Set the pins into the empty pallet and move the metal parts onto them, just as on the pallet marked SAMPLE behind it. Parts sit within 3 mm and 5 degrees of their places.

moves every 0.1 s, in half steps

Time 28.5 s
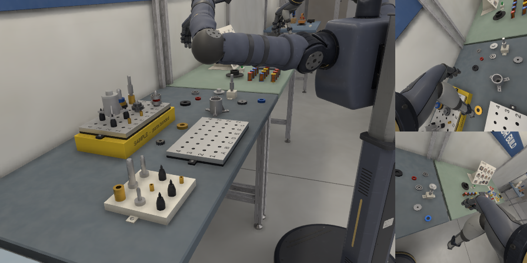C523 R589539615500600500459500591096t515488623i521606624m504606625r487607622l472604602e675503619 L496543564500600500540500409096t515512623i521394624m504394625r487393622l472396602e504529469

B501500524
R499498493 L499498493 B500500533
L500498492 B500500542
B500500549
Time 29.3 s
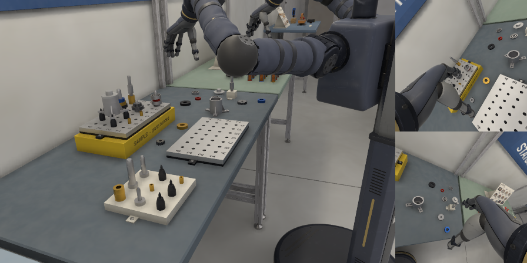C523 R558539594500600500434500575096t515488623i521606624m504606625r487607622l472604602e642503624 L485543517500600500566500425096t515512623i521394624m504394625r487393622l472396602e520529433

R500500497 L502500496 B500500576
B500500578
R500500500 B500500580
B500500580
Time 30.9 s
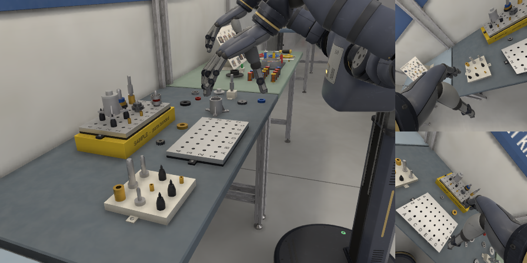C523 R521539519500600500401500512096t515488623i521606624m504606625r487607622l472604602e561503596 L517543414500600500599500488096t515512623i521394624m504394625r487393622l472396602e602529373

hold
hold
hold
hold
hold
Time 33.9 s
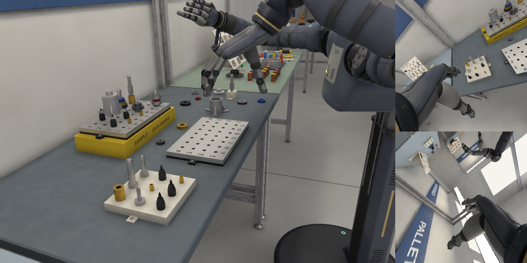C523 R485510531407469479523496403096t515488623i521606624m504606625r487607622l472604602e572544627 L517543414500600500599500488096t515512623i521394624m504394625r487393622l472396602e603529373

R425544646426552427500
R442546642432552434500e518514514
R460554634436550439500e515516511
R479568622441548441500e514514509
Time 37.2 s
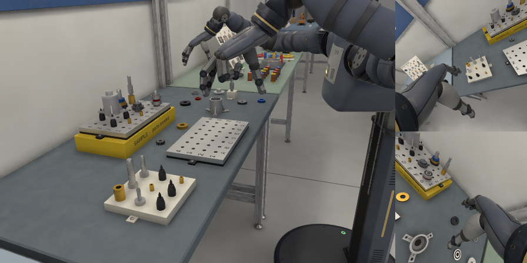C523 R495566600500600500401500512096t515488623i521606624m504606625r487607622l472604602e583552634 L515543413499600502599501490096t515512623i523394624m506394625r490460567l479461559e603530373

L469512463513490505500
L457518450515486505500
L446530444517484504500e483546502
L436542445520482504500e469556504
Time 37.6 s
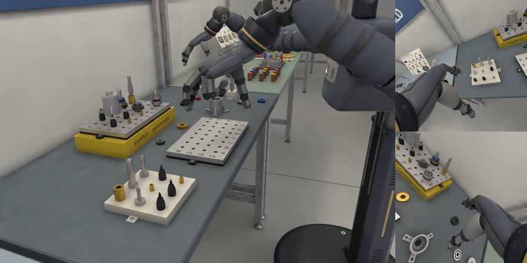C523 R495565600500600500401500512096t515488623i521606624m504606625r487607622l472604602e583552634 L505549402495599514600505501096t515512623i523394624m506394625r490460566l479461559e599540372

L426556451520482501500e454568512
L414568462518484499500e438566521
L405576478514486498500e428562531
L400580499510488496500e419550539
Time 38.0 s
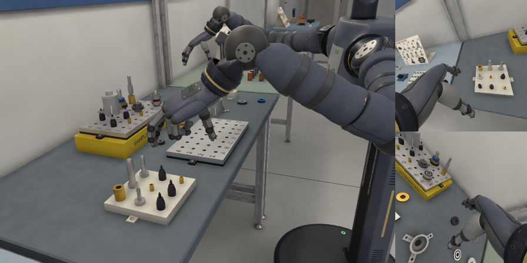C523 R495565600500600500401500512096t515488623i521606624m504606625r487607622l472604602e583552634 L489562395494596526599503512096t515512623i523394624m506394625r490460566l479461559e586554377

L397578521503492494500e411538548
L398568539497496494500e407520555
L400554553492498494500e408506562
L406538561485500495500e413494565
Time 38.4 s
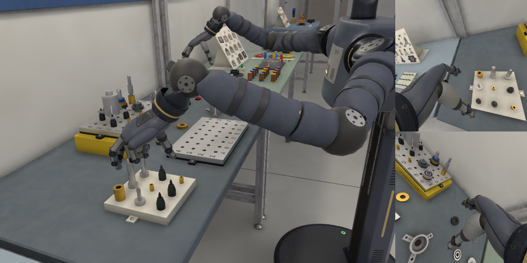C523 R495565600500600500401500512096t515488623i521606624m504606625r487607622l472604602e583552634 L464578404500597525599496516096t515512623i523394624m506394625r490460566l479461559e565559389

L415520561482502498500e419482565
L425502557479502500500e430474563
L438490551477502502500e442468558
L451482542477502502500e457468550
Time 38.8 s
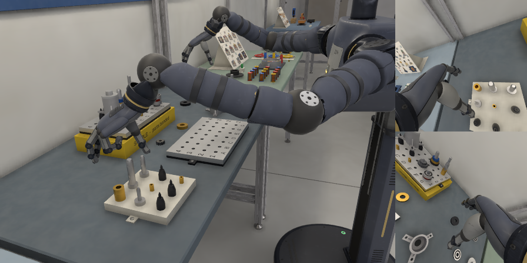C523 R495566600500600500401500512096t515488623i521606624m504606625r487607622l472604602e583552634 L449579414501599512599497514096t515512623i523394624m506394625r490460566l479461559e549554403

L463480531481502503500e464472541
L473482521486502502500e477480531
L485488513490500501500e485484519
L494494505496500501500
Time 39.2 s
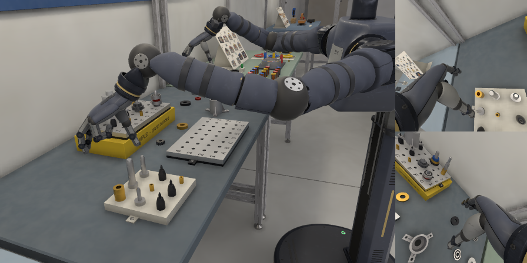C523 R495566600500600500401500512096t515488623i521606624m504606625r487607622l472604602e583552634 L443576419500600500599500513096t515512623i523394624m506394625r490460566l479461559e543549411

hold
hold
hold
L500520500t500498501i500503501m500502500
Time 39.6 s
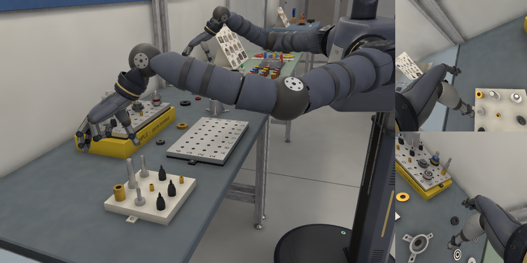C523 R495565600500600500401500512096t515488623i521606624m504606625r487607622l472604602e583552634 L443576419500600500599500513096t515512623i523394624m506394625r490460566l479461559e543549411

L500542500t500490501i500513501m500510500
L500564500t500489501i500514501m500512500
L500578500t500487501i501511500m500512500
L500582500t500488500i501510500m500512500
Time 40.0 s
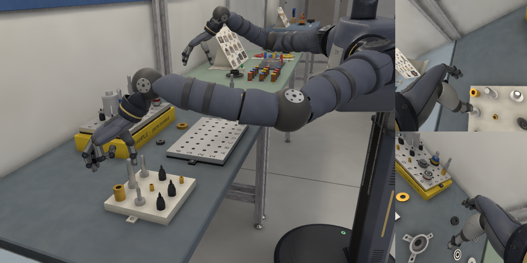C523 R495566600500600500401500512096t515488623i521606624m504606625r487607622l472604602e583552634 L443591419500600500599500513075t515499625i524410626m506408625r490460566l479461559e545555410

L500574500t500488500i500511500m500512500
L501556501t500489500i500511500m500512500
L501536501t500489500i500511500m500512500
L500516500t500490500i500505500m500505500
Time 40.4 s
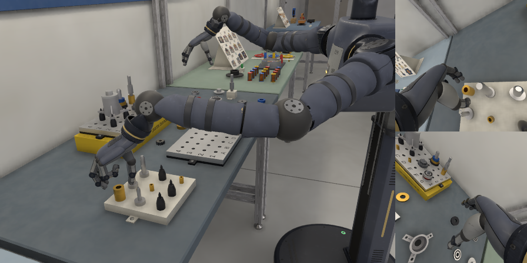C523 R495566600500600500401500512096t515488623i521606624m504606625r487607622l472604602e582552634 L443602419500600500599500513049t515486625i524423626m506421625r490460566l479461559e546561410

Lt500498500i500504500m500505500
Lt500498500
Lt500497499i500504499m500503499
Lt501485497i499508498m500507498r500500498l500500498
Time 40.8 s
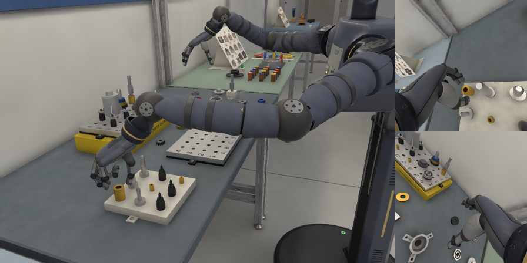C523 R495566600500600500401500512096t515488623i521606624m504606625r487607622l472604602e583552634 L443602419500600500599500513037t515480624i524428625m506427625r490460566l479461559e546561410

Lt500496500i500502500m500502500r500500499l500501500
Lt500503501i500497501m501499501l500500501
L501498499t499507501r500499501
Ll500500501
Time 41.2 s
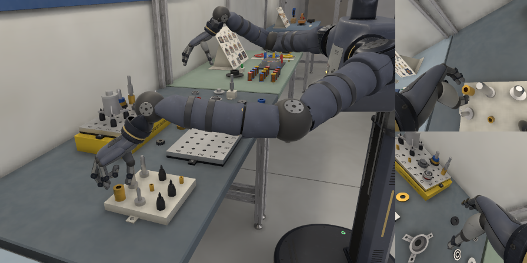C523 R495566600500600500401500512096t515488623i521606624m504606625r487607622l472604602e583552634 L443602419500600500599500513037t515479624i524427626m507427625r490460566l479461559e546561410

Lm500499500
hold
hold
L500512500
L500524500
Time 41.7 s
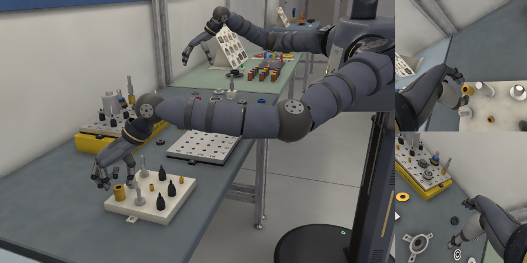C523 R495566600500600500401500512096t515488623i521606624m504606625r487607622l472604602e583552634 L443604419500600500599500513038t515480624i524427626m507427625r490459566l479461560e546561410

L500532500
L500534500t500497500i500503500m500503500
L500528500t500494499i500504499m500503499r500500499l500500499
L500516500t500498500i500503500m500503500r500501500l501500500
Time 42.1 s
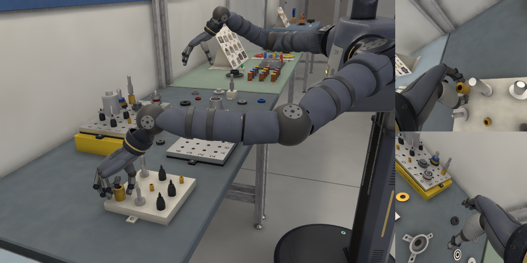C523 R495566600500600500401500512096t515488623i521606624m504606625r487607622l472604602e583552634 L443610419500600500599500513031t515476624i524430625m507429625r490460566l478461559e546564411

Lt500494499i500504499m500503499r500500499l500500499
L500502500t501486497i499508498m499507498r500500497l500500498
Lt500499500i500501500m500501500r500499500l500499500
Lt501494499i500502500m500502500r500500499l500500499
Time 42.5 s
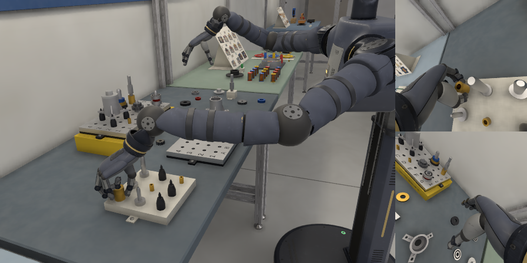C523 R495565600500600500401500512096t515488623i521606624m504606625r487607622l472604602e582552634 L443610419500600500599500513025t515473623i523433625m506433624r490459565l479461559e546565411

Lt502486496i499507498m500505498r500499498l501499498
Lt502479493i499510497m500509497r500500497
Lr500500497l501499498
Lt502479493i499511497m500509497r500500497l500500498
Ll500500498
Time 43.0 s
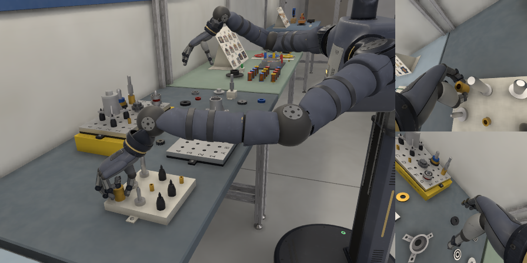C523 R495565600500600500401500512096t515488623i521606624m504606625r487607622l472604602e582552634 L443611419500600500599500513021t515471623i524435624m506435624r490459562l479460556e547565411

Lm499509497r500500497l500500498
Ll500499498
L500498500t502478493r500499497l500499498
L500490500
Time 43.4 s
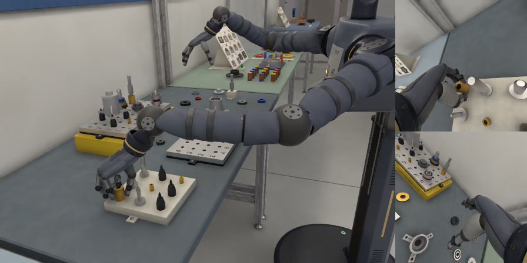C523 R495566600500600500401500512096t515488623i521606624m504606625r487607622l472604602e582552634 L443610419500600500599500513020t515471623i524435625m506436624r490459558l478459553e547565411

L500480500m500508497l500499498
L500462500i498511497r499499499
L500448500500502500500e496472493
L500426500500506500500
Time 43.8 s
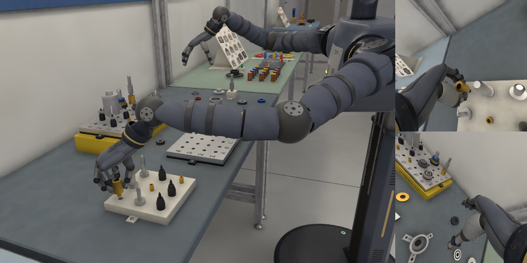C523 R495566600500600500401500512096t515488623i521606624m504606625r487607622l472604602e583552634 L443603419500600500599500512020t515470623i524434625m506435624r490458556l478458551e546561410

L503406503500508500500
L513404523500510500500
L523418546500510500500
L533452572500510500500
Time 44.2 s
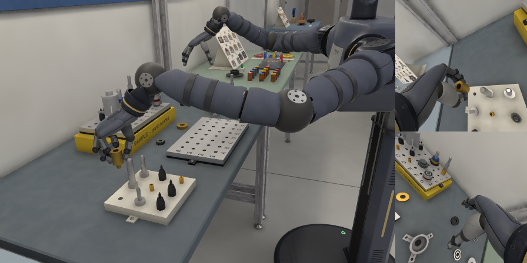C523 R495566600500600500401500512096t515488623i521606624m504606625r487607622l472604602e583552634 L445584424500600500600500506020t515470623i524434625m506435624r490458556l478458551e546555408

L542484591501510499500
L546506598501510499500
L548514597500510500500e507516496
L548516597500510500500e500510503
